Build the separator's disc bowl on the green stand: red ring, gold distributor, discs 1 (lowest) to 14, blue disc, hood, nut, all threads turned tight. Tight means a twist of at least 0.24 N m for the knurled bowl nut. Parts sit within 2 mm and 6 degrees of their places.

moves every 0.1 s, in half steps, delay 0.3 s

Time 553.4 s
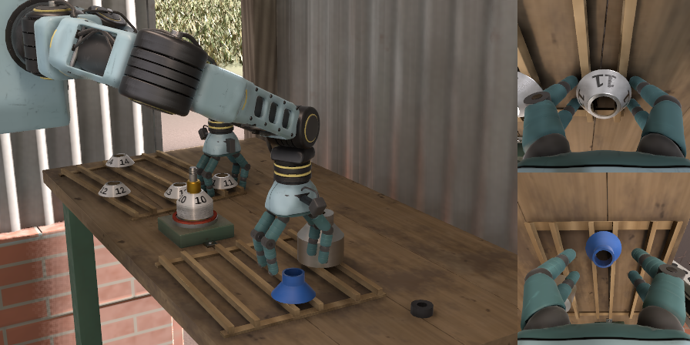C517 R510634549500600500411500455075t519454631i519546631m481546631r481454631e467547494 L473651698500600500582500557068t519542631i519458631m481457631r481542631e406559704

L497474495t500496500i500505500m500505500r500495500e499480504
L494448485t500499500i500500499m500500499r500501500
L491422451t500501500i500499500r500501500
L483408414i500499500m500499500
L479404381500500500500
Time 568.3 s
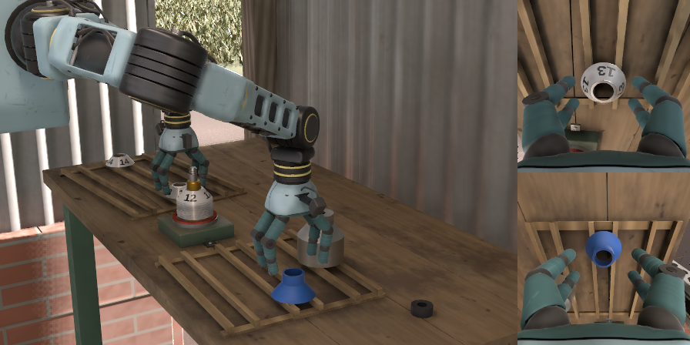C517 R510634549500600500411500455075t519454631i519546631m481546631r481454631e467547494 L450645682499600500582500558076t519546631i519454631m481454631r481546631e391554714

hold
hold
hold
L496498502t500496500i500504500m500505500r500496500
hold
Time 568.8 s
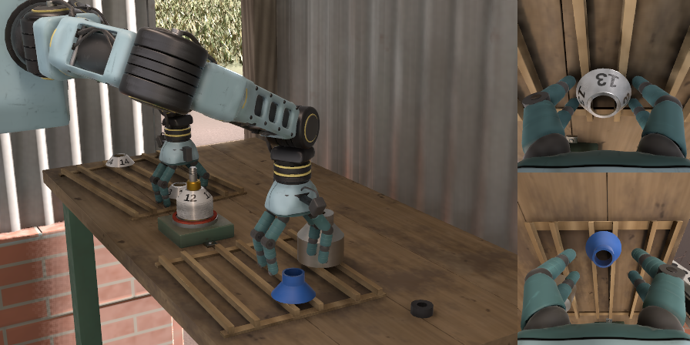C517 R510634549500600500411500455075t519454631i519546631m481546631r481454631e467547494 L450651682500600500582500558076t519546631i519454631m481454631r481546631e392557713

L495498503i500504500
L496498502t500496500i500504500m500504500r500496500
Lt500496500i500504500r500496500
L497494500t500498500i500505500m500505500r500496500
L498474496t500499500i500502500m500501500
L501448486t500497500i500505500m500505500r500495500
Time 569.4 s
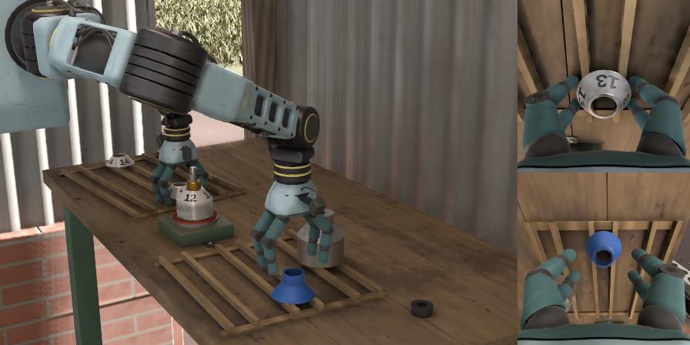C517 R510634549500600500411500455075t519454631i519546631m481546631r481454631e467547494 L450651682500600500582500558066t519541631i519459631m481460631r481542631e391557713

L510418454t500499500i500500499m500499500r500499500
L518396419i500499500m500499500
L525386391i500499500e554456482
L526384377500500500500r500501499
L529384371
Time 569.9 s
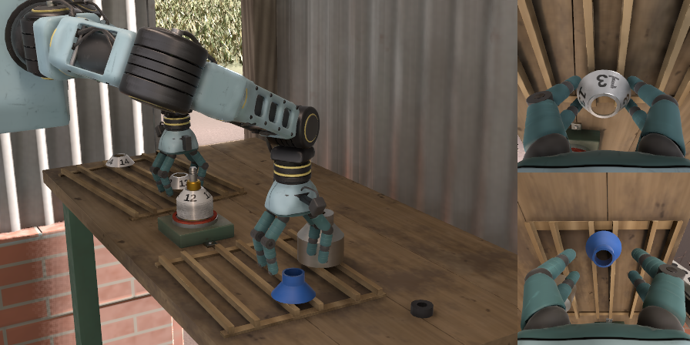C517 R510634550500600500411500455075t519454631i519546631m481546631r481454631e467547494 L451642678500600500582500558060t519538632i519462631m481462631r481538632e391555713

L530388366
L532404361
L531426355
L527458369
L522484394
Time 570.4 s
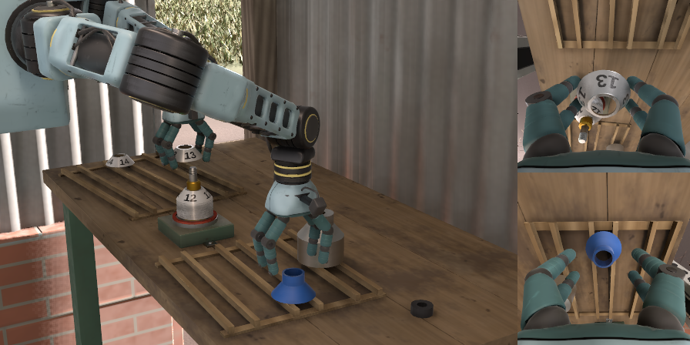C517 R510634549500600500411500455075t519454631i519546631m481546631r481454631e467547494 L457619653500600501582499558061t519538631i519461631m481461631r481539631e404546708

L513498433
L504500467
hold
hold
L497500500
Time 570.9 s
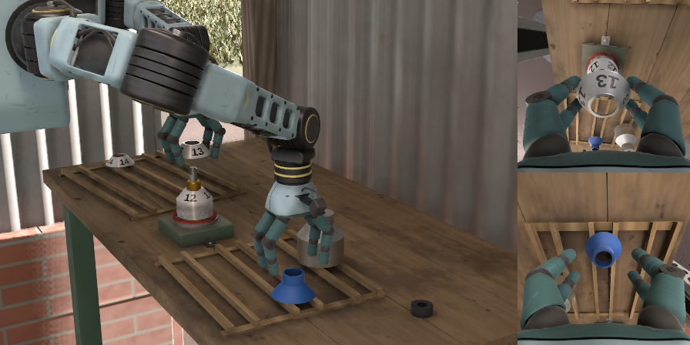C517 R510634549500600500411500455075t519454631i519546631m481546631r481454631e467547494 L463612631500600501582500558061t519538631i519461631m481461631r481539631e420544694

hold
hold
hold
hold
L496518502
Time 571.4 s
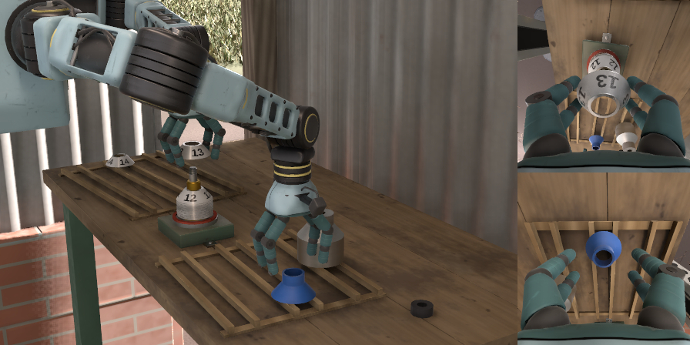C517 R510634549500600500411500455075t519454631i519546631m481546631r481454631e467547494 L463612630500600500582500558061t519538631i519461631m481461631r481539631e421544693

L497540503
L499564502
L499580502
L497580500e505530491
L497570500e505530488
L497552500e502520494
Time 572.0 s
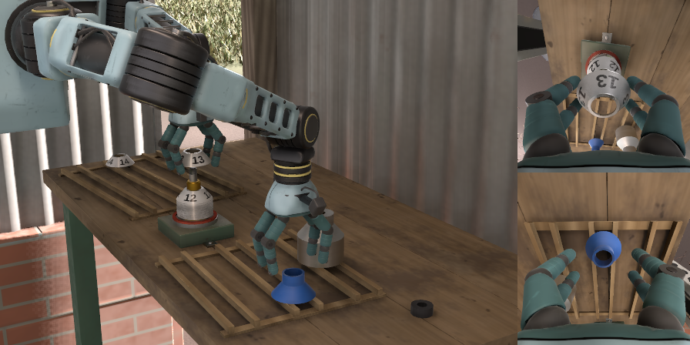C517 R510634549500600500411500455075t519454631i519546631m481546631r481454631e467547494 L463618630500600500582500558061t519538631i519461631m481461631r481539631e421547692

L497536500
L496522502
hold
hold
L497500500
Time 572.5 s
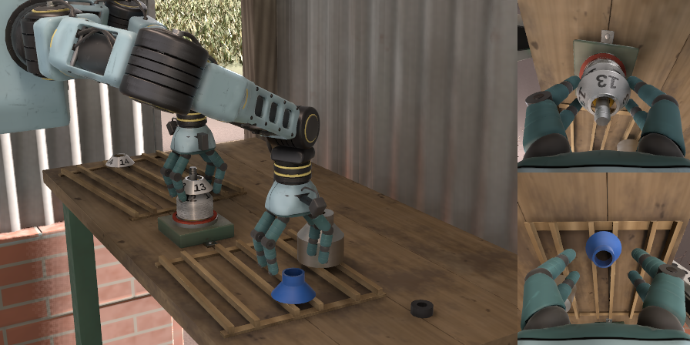C517 R510634549500600500411500455075t519454631i519546631m481546631r481454631e467547494 L463631630500600500582500558061t519538631i519461631m481461631r481539631e422553690

hold
hold
L497498500t500508500i500493500m500493500r500507501
L495494503
L485482519m500494500
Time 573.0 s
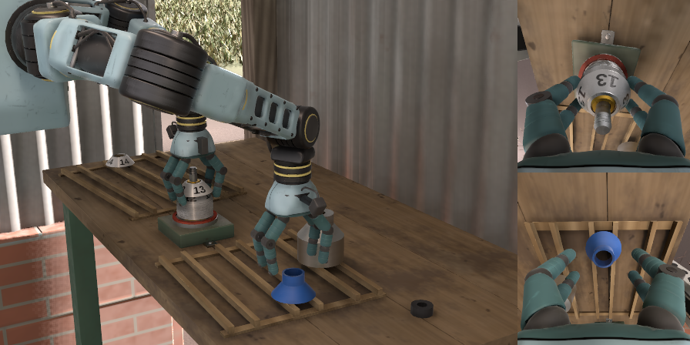C517 R510634549500600500411500455075t519454631i519546631m481546631r481454631e467547494 L463632630500600500582500558061t519538631i519461631m481461631r481539631e422553690

L468470541
L445466579
L423468613
L414482639
L413498653
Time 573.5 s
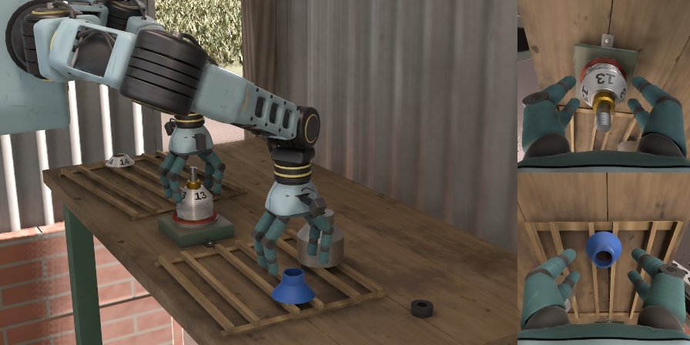C517 R510634549500600500411500455075t519454631i519546631m481546631r481454631e467547494 L461630632500600500582500558075t519546632i519454631m481455631r481546632e420552693

L415510660e349484583
L418516663e346486565
L418518663
L418520663
L419520664
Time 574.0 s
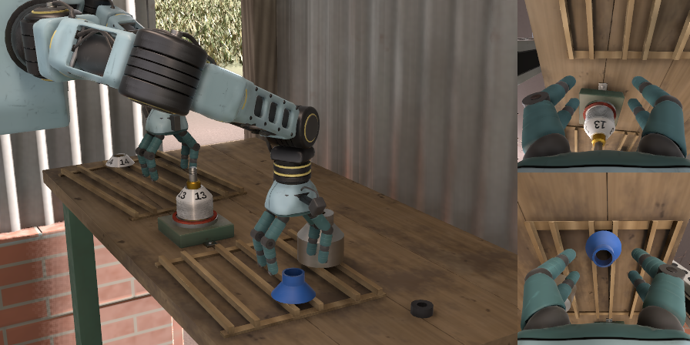C517 R510634549500600500411500455075t519454631i519546631m481546631r481454631e467547494 L446627659501600500582499558076t519546632i519454631m481455631r481546632e396548712

L419520664
L418520666
L418520666
L420520667
L420520667
